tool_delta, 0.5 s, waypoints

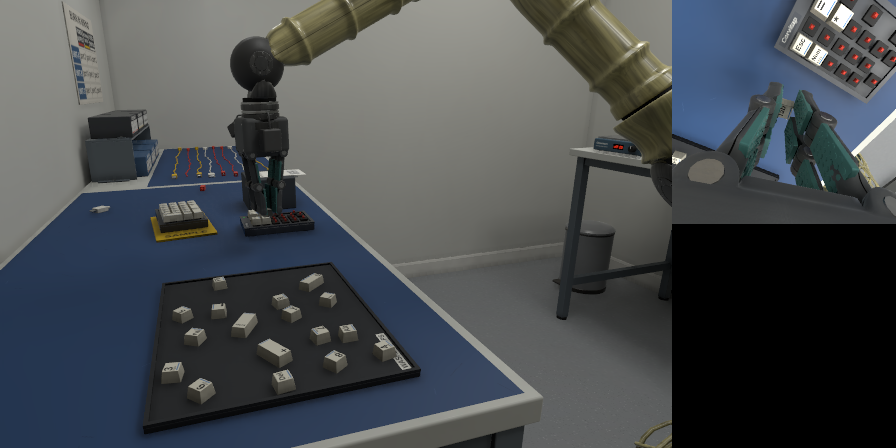R -127 192 790, 1 100 -1, 87 0 50, 15. Camera 1129, 0 28 96, 100 1 0

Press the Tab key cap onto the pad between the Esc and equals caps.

R577504512500501525485
